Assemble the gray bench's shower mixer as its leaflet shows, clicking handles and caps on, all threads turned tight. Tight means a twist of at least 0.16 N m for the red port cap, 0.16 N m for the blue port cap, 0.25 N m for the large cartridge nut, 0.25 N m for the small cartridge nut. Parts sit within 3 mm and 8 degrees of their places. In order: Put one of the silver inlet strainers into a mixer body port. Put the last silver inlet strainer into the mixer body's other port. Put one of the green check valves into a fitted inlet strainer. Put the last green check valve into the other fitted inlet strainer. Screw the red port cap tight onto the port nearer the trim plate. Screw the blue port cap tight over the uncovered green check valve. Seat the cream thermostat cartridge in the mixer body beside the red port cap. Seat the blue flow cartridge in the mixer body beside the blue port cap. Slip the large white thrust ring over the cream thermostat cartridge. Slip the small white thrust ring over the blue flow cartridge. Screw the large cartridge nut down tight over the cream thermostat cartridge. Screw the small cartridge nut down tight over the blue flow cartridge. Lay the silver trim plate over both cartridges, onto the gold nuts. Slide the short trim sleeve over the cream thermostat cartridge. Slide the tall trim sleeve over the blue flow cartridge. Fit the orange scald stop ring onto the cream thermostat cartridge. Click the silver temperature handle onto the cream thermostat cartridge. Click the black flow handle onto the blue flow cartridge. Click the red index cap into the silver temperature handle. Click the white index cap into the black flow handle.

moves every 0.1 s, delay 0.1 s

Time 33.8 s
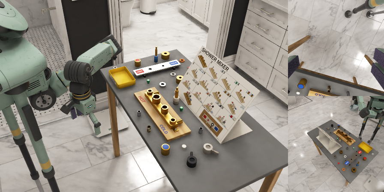C540 R446693443500600500429500570120e462660528

hold
R501501502500497500500
R504502506500493500492
R508506513500485500500
R513509521500475500487
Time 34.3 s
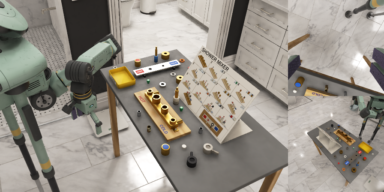C540 R447694445500600500425500566114e461659529

R518512528500467500500
R520514532500462500488
R521515533500460500500
R522515534500459500488
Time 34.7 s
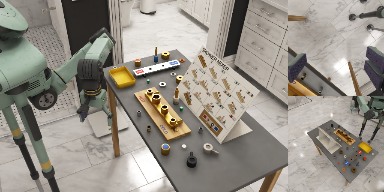C540 R455699456500600500403500523098e453659542

R522515534500459500500
R522515534500459500489e478507526
R522515534501458500500e483513524
R521515534501459500489e481509521
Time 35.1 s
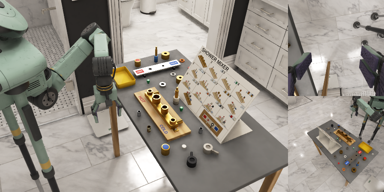C540 R464706470500600500406499465083e442659555

R521514534501459499500e475499519
R521514533500460499488e476499517
R522515534500459499500e480504516
R522516534500458500488e483507514
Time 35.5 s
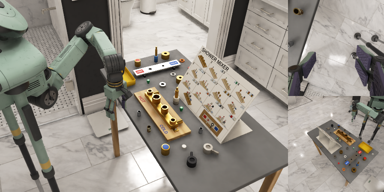C540 R472712484500600500441500419069e433661563

R522515534500458500500e485507512
R522515534500458500488e486506511
R522515535501459500500e488507510
R522515534501459500489e490504507
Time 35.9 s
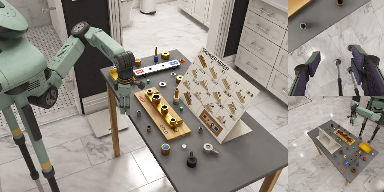C540 R483719500499600500504500400052e426665570

R522515534501459499500e491506507
R522514534501459499492e495513508
R519515530500463499500e497514507
R515516524500470500500
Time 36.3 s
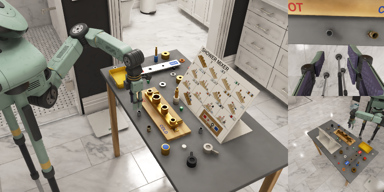C540 R490724512499600500551500414041e424668572

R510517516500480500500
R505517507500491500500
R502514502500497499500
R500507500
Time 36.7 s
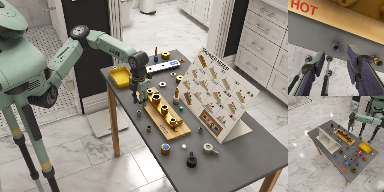C540 R494732517499600499571500430041e423672574

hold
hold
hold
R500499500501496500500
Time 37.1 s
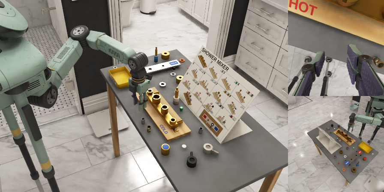C540 R494732517500600500571500430041e423672574

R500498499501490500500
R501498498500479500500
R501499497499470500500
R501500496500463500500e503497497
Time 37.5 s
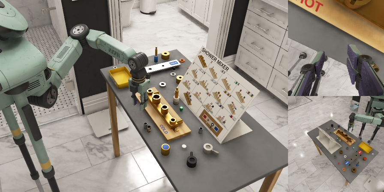C540 R494732517500600500587500451041e423669573

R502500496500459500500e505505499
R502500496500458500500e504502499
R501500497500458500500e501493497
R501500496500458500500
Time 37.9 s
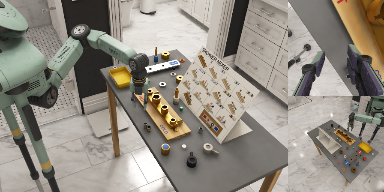C540 R495732515500600500600500507041e424668572

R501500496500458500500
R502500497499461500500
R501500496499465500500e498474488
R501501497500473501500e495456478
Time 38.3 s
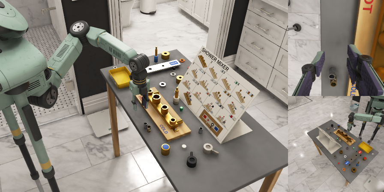C540 R495732514500600500584500554041e424664570

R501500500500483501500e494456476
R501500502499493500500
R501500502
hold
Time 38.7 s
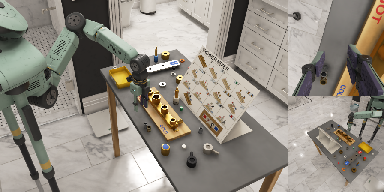C540 R496732514499600499571501570041e422650563

R500500500500500500500
R500499500
R500496499500502500500
R500492497501506499500e501502501
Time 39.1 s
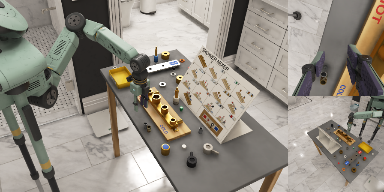C540 R496732514499600499571501570041e422650563

R500494495501517499500e505520511
R501498494500528500500e512542520
R503501493500537500500e516548518
R504501493500542500500e514535510
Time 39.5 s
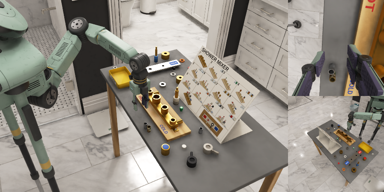C540 R496730511500600500591500541041e426663568

R503500492500545500500e512522503
R503500492500545500500e511515500
R503501491500544500500e510514500
R503501492501545499500
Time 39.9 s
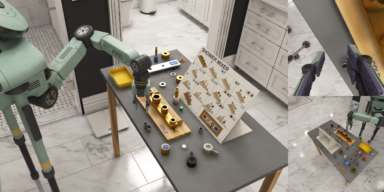C540 R498730508500600500598500480041e431670569

R503501491500546499500
R503500492500544500500
R503500492500544500500e508506497
R503501492500544500500e508504496
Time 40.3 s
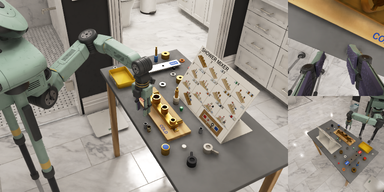C540 R499730505500600500572500430041e434674569

R503501493500544500500e508507497
R503500493500544500500
R503500492500545499500
R503500492500544499500
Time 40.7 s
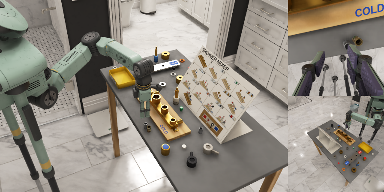C540 R500730502500600500510500400041e438678567

R503501491500545500500
R503501492500544500500
R503500493500544500500
R503500492500544500500
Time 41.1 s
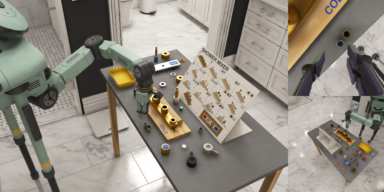C540 R501730498500600499449499414041e441682565

R503500492500543500500
R502501493500539499500
R502503495500527499500e505510498
R501506497500516500500
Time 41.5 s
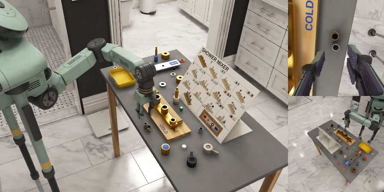C540 R502731496500600499412500452041e444685564

R501505499500507500500
hold
hold
R499505501500499500497
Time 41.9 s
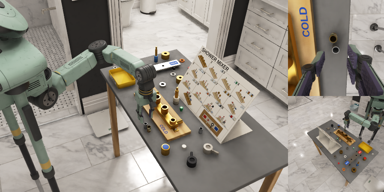C540 R502732495500600499409500458041e445686564

R500511501
R500518501500500500493
R500522501500500500491
R499521501
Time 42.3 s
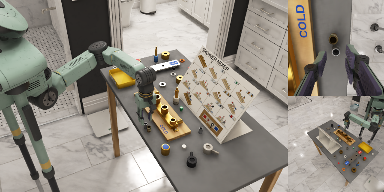C540 R502738496500600500410500457029e444689564

R499516500
R500507500
hold
hold
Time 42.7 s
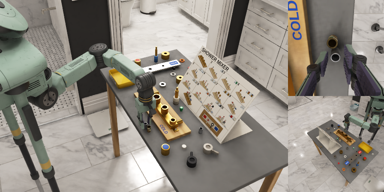C540 R502743496500600500410500457029e444691565

R500500500500500500484
hold
hold
hold
hold
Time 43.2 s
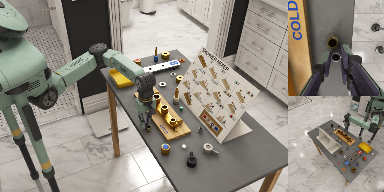C540 R502743496500600500410500457017e444691565

hold
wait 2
R500491501
R499482504500499500500
R497476517500495500500
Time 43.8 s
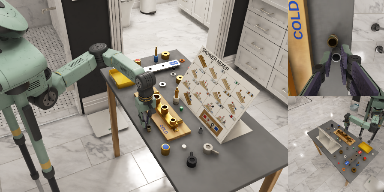C540 R502739496500600500410500457016e444689565

R494476532500491500500
R492479548500487500500e466485521
R491482556500484501500e460478521
R496484561500482501500e460481519
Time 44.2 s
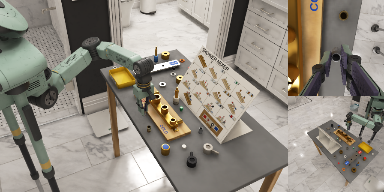C540 R499730514500600499419500442016e431683572

R503485561501481500500
R512485560501481500500
R518485558501482500500
R519489550500485500500
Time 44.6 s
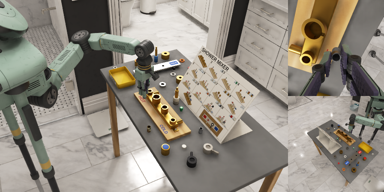C540 R503724538500600499437499422016e422679576

R517494540501488500500
R512503526501492500500
R507511512
R502511503
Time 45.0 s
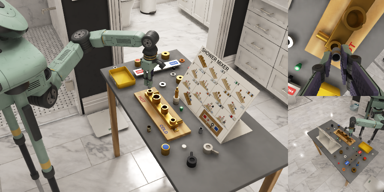C540 R508724550499600499447499415016e423678576

hold
hold
hold
R500500500500499500500
R500502499
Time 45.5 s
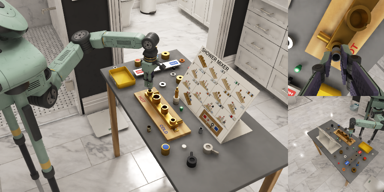C540 R508726550500600500447500415016e423680576

R500505499500500500500
R500507499
R500507500
R500506500
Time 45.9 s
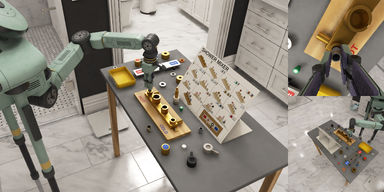C540 R508727550500600500447500415016e423681576

R500506500
R500506500
R500506500
R500506500
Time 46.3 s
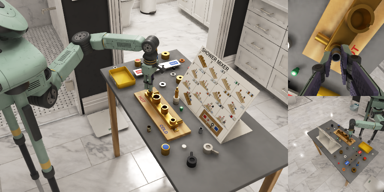C540 R508730550500600500447500415016e423681577

R500506500
R500506500
R500505500
R500503500
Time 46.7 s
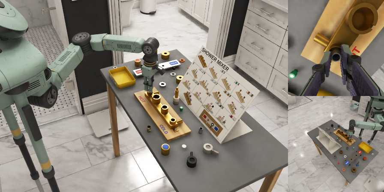C540 R508732550500600500447500415016e422683577

hold
hold
R500501500500500500511
hold
